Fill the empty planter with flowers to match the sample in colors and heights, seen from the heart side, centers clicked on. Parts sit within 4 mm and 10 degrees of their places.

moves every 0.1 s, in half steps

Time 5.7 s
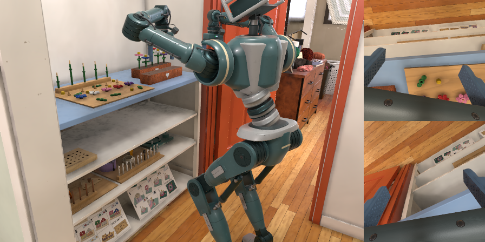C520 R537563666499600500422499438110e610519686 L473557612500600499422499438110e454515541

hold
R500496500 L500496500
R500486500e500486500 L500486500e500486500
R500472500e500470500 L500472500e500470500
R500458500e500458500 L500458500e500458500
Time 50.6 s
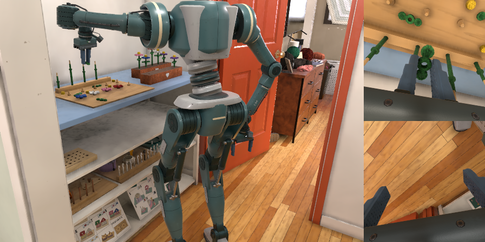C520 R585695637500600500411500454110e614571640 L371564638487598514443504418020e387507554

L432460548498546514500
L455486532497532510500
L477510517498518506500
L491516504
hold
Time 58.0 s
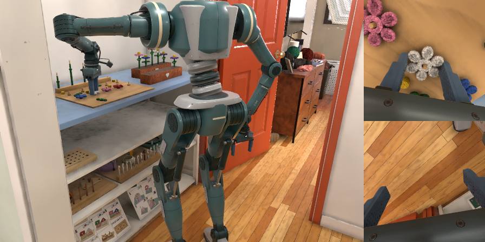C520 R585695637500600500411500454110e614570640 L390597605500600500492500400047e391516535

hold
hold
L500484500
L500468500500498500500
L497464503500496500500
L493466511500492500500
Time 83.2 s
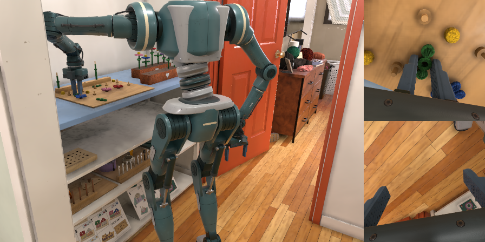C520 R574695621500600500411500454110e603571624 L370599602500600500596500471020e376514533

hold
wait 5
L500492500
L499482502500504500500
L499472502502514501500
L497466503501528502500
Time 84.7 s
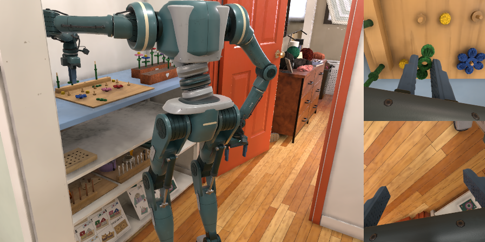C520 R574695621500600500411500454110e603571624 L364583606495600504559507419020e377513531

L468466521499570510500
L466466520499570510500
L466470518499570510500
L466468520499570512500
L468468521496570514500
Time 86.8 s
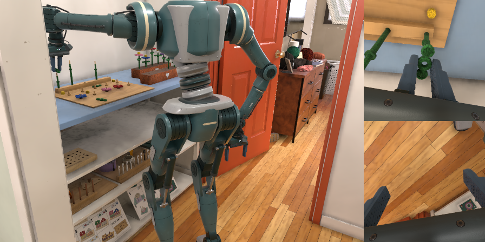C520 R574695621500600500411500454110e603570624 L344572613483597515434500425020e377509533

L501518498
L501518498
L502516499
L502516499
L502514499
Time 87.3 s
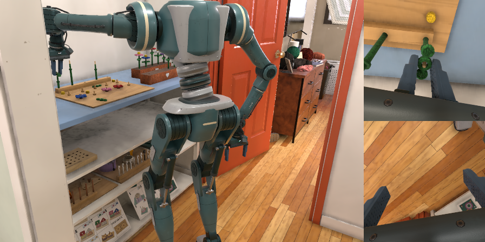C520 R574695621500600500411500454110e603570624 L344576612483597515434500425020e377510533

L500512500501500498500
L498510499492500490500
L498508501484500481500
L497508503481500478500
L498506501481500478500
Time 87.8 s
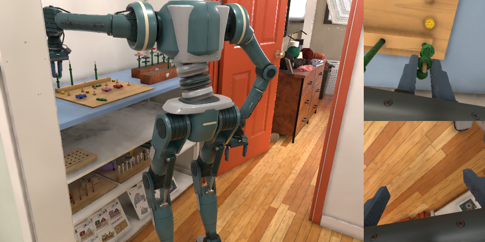C520 R574695621500600500411500454110e603570624 L344579613494600506434500425020e376510541

L500504500487500486500
hold
hold
hold
L498512499
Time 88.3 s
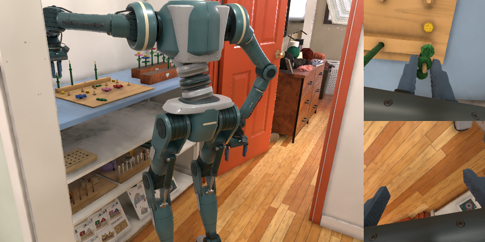C520 R574695621500600500411500454110e603570624 L344579613500600500434500425020e376510546

L498522499
L500522500
L500514500502500501510
L500508500
hold
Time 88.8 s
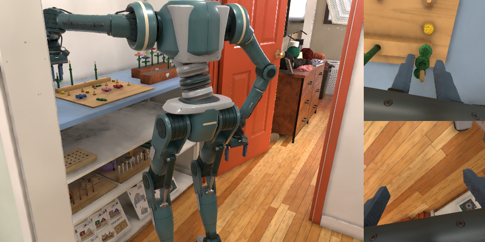C520 R574695621500600500411500454110e603570624 L344584613500600501434500425030e376511546

hold
L500498500
L500486500
L502474501500498500500
L505472497500492500500
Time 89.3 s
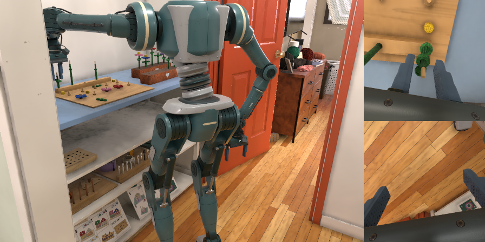C520 R574695621500600500411500454110e603570624 L344581613500600501434500425030e376511546

L513478491500482500529
L540498473501472498500e502496459
L570518454501462498500e505504433
L590530439500456500500e511514418
L598534434500454500500
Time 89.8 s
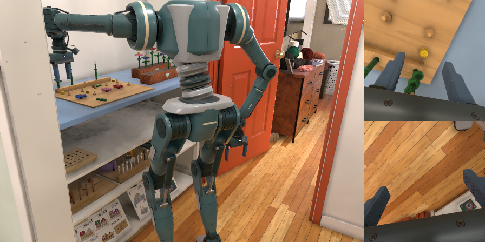C520 R574695621500600500411500454110e603570624 L357582603499600500457500410059e377511532

L600536435501454498500
L592532439501456498500
L573526451501466498500
L550516467501476498500
L527508484499488498500
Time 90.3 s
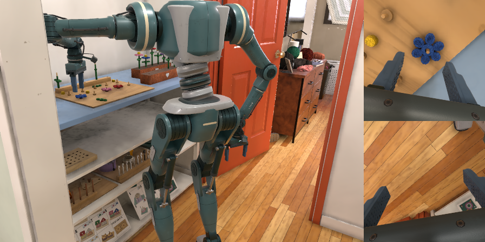C520 R574695621500600500411500454110e603570624 L377590589499600501490501400059e382516515

L510504494
hold
L498500499500500500500
L500502500
L499514502
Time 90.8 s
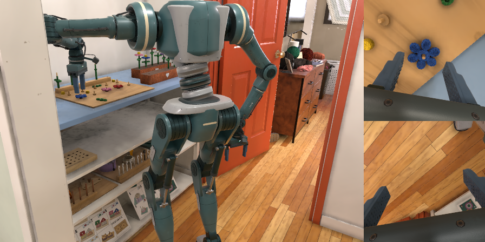C520 R574695621500600500411500454110e603571624 L379590588500600500492500400059e382517515

L501528502
L499532502
L500526500
L500516500
L500510500
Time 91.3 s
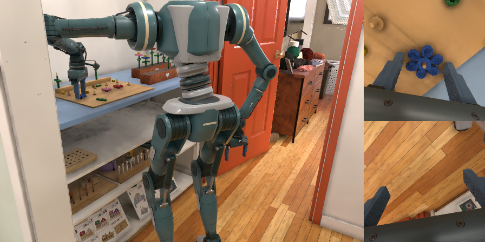C520 R574695621500600500411500454110e603571624 L379597589500600500492500400059e381517517

hold
hold
L500500500500498500477
hold
hold
hold
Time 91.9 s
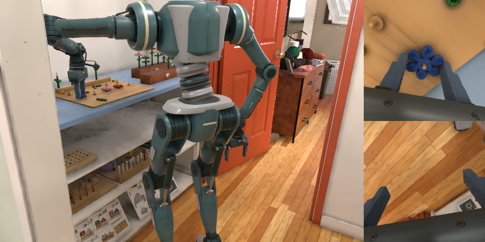C520 R574695621500600500411500454110e603571624 L379597589500600500493500400048e381517518

hold
hold
L500484500
L500470500
L499468502500498500500
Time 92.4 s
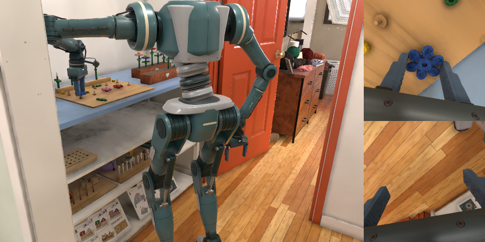C520 R574695621500600500411500454110e603571624 L379593589500600500493500400047e381517516

L495472505498494499500
L471466515500486500500
L443454527500480500500
L423446536500478500500
L410442543500476500500
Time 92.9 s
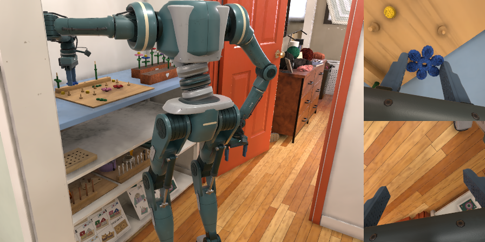C520 R574695621500600500411500454110e603571624 L366582595500600500508500400047e380515520

L405440546499474502500
L405440546499474502500
L410444543499476502500
L420454539499480502500
L445480527499486502500
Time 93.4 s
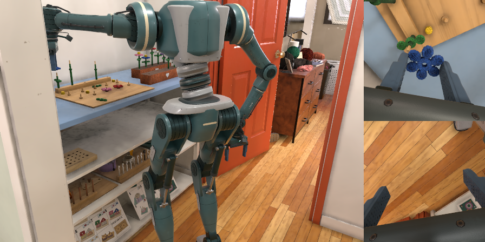C520 R574695621500600500411500454110e603571624 L343567607500600500529500404047e376509537

L472506513499492502500
L489514503
hold
hold
hold
L507504514e501490511
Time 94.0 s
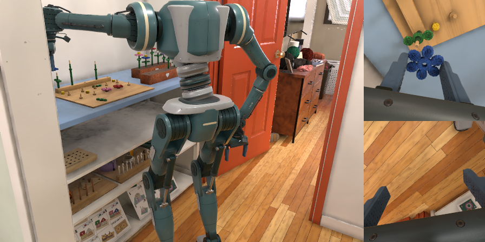C520 R574695621500600500411500454110e603571624 L341569608500600500531500405047e376509541

L514508526501498498500e498494522
L514508526e499500520
L508510517e501498513
L504510509e500502506
L501508504e499506502
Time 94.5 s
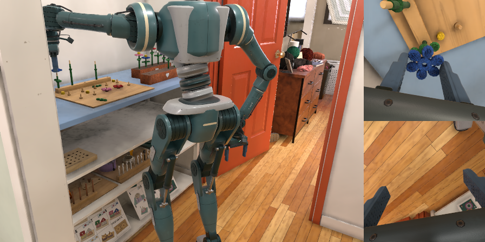C520 R574695621500600500411500454110e603571624 L344571613501600500532500405047e376509545

L501512498e501500498
L499514498e501504498
L500510500e500504500
L500510500
hold
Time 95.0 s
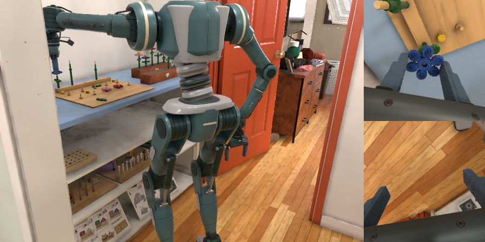C520 R574695621500600500411500454110e603570624 L344574613501600500532500405047e376509545

hold
L500500500
hold
L500502500
L500508500
L500514500
L500514500
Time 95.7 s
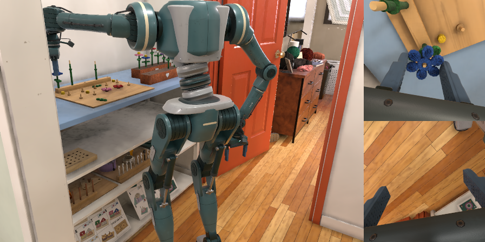C520 R574695621500600500411500454110e603571624 L344576613501600500532500405047e376510545

L500510500500500500511
hold
hold
hold
L500498500
L500490500
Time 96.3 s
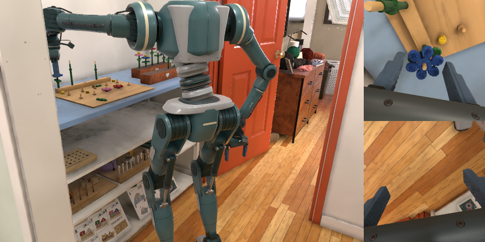C520 R574695621500600500411500454110e603571624 L344577613501600500532500405058e376510546

L500480500502500501470
L506468500
L519466499500498500500
L553492501500494500500
L587526500500490500500
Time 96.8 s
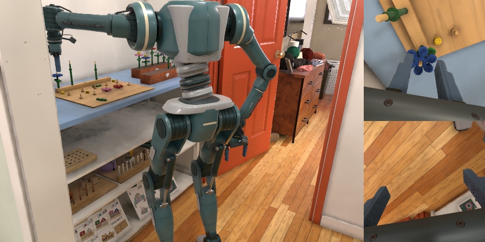C520 R574695621500600500411500454110e603571624 L349572613500600501534501406029e376509542

L604548498500490500500
L608558497501490498500
L604560498501492498500e501506498
L591556499501492498500
L560546499
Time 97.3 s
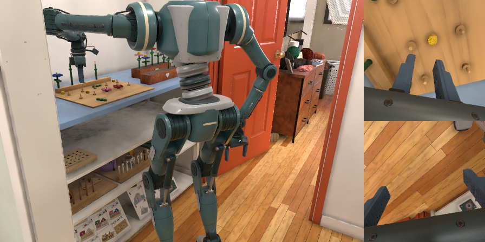C520 R574695621500600500411500454110e603571624 L376586612500600501542501409028e376512539

L527538499
L506522500
hold
L500500500
hold
L500502500
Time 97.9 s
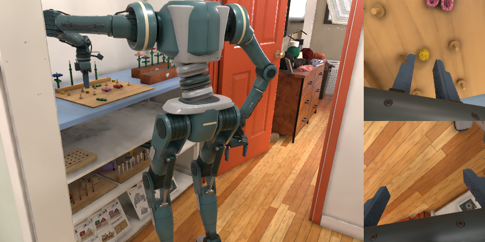C520 R574695621500600500411500454110e603571624 L379591612500600501543500410028e376513540

L499514502
L501528502498498499500
L501530502
L500526500
L500518500
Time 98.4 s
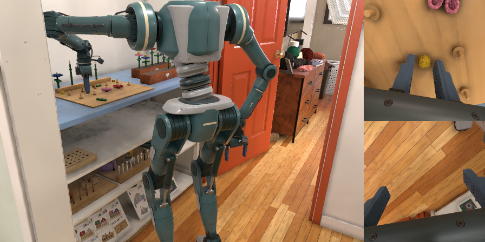C520 R574695621500600500411500454110e603571624 L379597612501600500543499410028e376514542

L500510500
L500504500
hold
hold
L500500500500500500472
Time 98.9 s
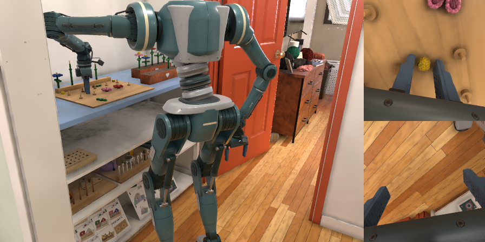C520 R574695621500600500411500454110e603571624 L379599612501600500543500410028e376515542

hold
hold
hold
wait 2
L500490500
L500478500
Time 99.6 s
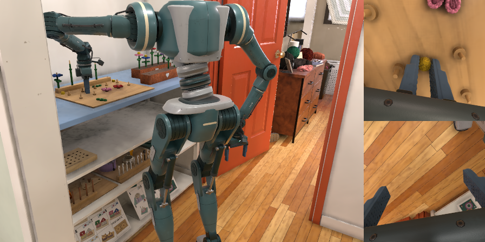C520 R574695621500600500411500454110e603571624 L379598612501600500543499410017e376515542

L498462501
L490450499500498500500
L469430500500494500500
L444416500500490500500
L415422501499488502500
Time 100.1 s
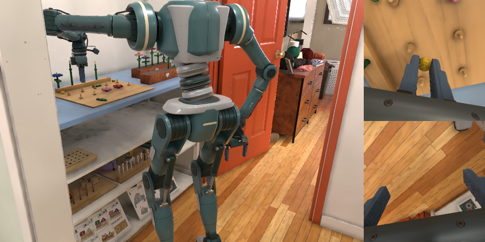C520 R574695621500600500411500454110e603571624 L373582612501600500547500412017e376512538

L397438500499486502500e500484506
L391448499498486499500e499484520
L395454498498488499500e499486527
L416464499499490502500e499488529
L440474499e501488521
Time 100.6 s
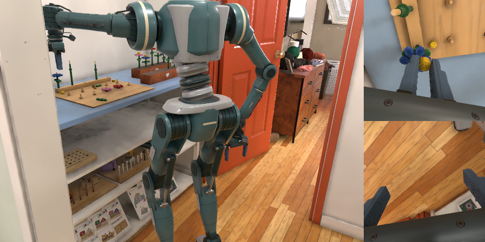C520 R574695621500600500411500454110e603570624 L347568612501600500557499418017e376508543

L471486501499496502500e501494513
hold
hold
L500502500
hold
hold
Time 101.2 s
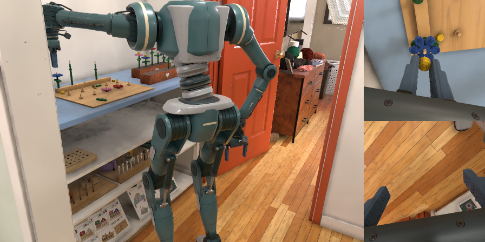C520 R574695621500600500411500454110e603571624 L343567612500600500558500419017e376507545

hold
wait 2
L502510501
L503520503
L503522503
L501518502
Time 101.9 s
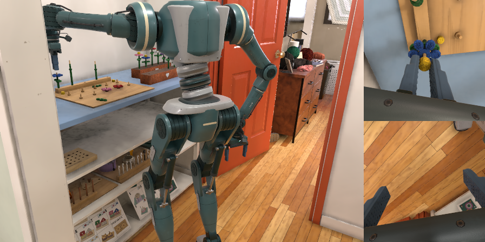C520 R574695621500600500411500454110e603571624 L344570613500600500558500419017e376508545

L500516500
L500514500
L500510500
L500508500
L500510500
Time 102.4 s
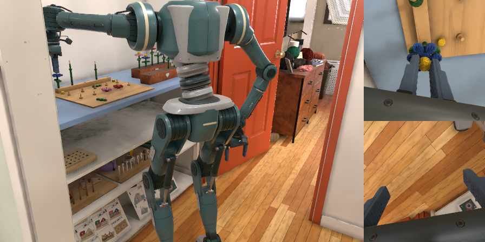C520 R574695621500600500411500454110e603571624 L344573613500600500558500419017e376509545

L500510500
L500508500
hold
hold
hold
L500506500
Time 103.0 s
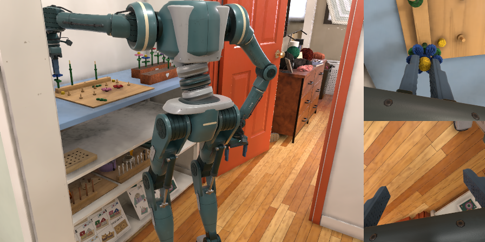C520 R574695621500600500411500454110e603571624 L344575613500600500558500419017e376510545

L500514500
L500514500
L501516498
hold
hold
L499506498
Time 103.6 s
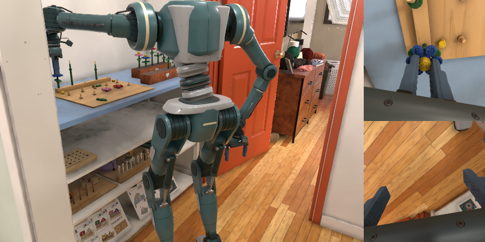C520 R574695621500600500411500454110e603571624 L344575613500600500558500419017e376510546

L499494498
L498484499
L499470502
L499454502501502502500
L501438502502504501500
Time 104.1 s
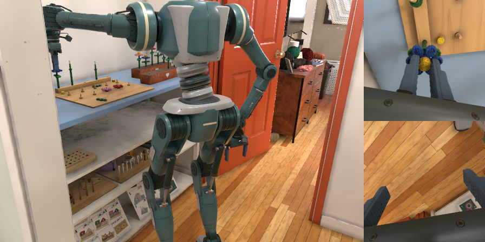C520 R574695621500600500411500454110e603571624 L344568613500600500557500418017e376509545

L508414508500512500500
L523398516500522500500
L553412536500530500500e506462518
L580444556498536499500e507466531
L598478567498538499500
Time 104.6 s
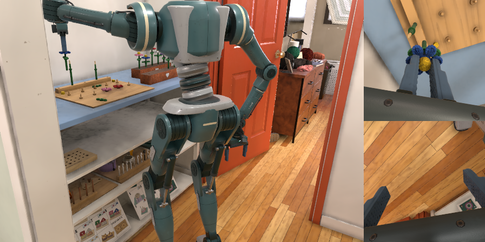C520 R574695621500600500411500454110e603571624 L357548621500600500535500406017e377501548

L604502570501536498500
L606512571501534498500
L606512571501534498500
L605512573500534500500
L604512570500534500500e519488571
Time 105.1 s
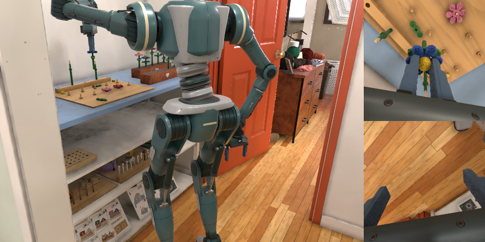C520 R574695621500600500411500454110e603571624 L385551640500600500504500400017e379499563

L604512570501534498500e524488574
L606510571501534498500e530492576
L606510571502534501500e537496582
L604510570502534501500e542500583
L600510569500534500500e549504583
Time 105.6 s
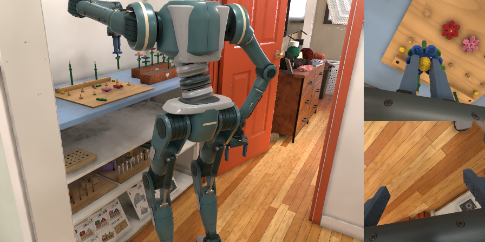C520 R574695621500600500411500454110e603570624 L413553658500600500473500404017e388497584

L594510566501532498500e552504578
L578510551502526499500
L553506534502518501500
L525504517
L507500506
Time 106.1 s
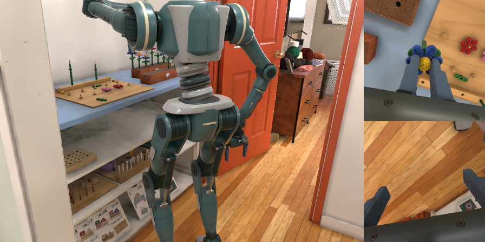C520 R574695621500600500411500454110e603570624 L428555668500600500457500410017e399498598

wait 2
L500500500
B500499500
B501495498
B503489494
B505481489
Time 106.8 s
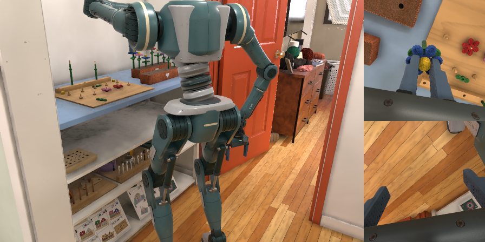C520 R576695622500600500411500455110e605570625 L431555669500600500456500410017e401498600

B507474486
B508470484
B508468483
B507469483
B507472485
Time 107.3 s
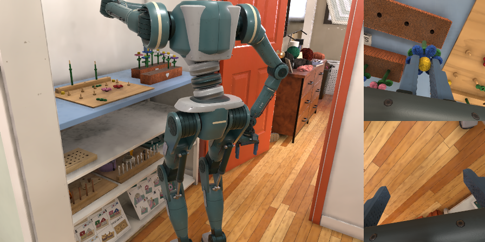C520 R592695629500600500408500460110e621570629 L450555685500600500451500413017e416498617

B506477488
B504484492
B502492496
hold
hold
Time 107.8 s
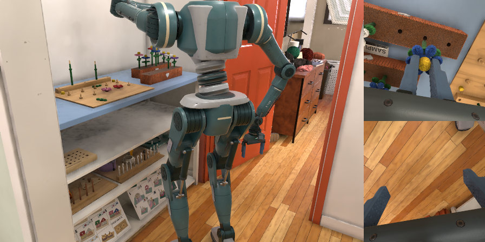C520 R599695631500600500407500462110e628570631 L459555691500600500449500414017e423498625

hold
hold
L502514501
L500526500498500501500
L500532500
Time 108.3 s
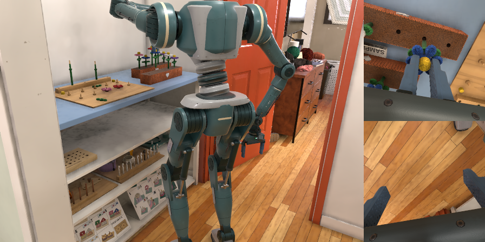C520 R599695631500600500407500462110e628570631 L458558691500600499449499414017e423499625

L500528500
L500524500
L500518500
L500516500
L500516500
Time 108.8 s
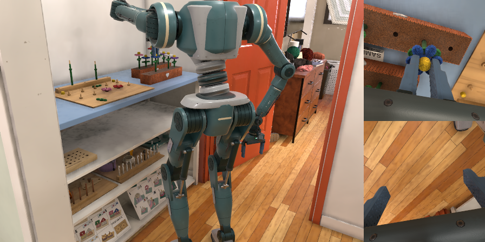C520 R599695631500600500407500462110e628570631 L459564691499600499449499414017e423502626

L500518500
L500516500
L500510500
hold
hold
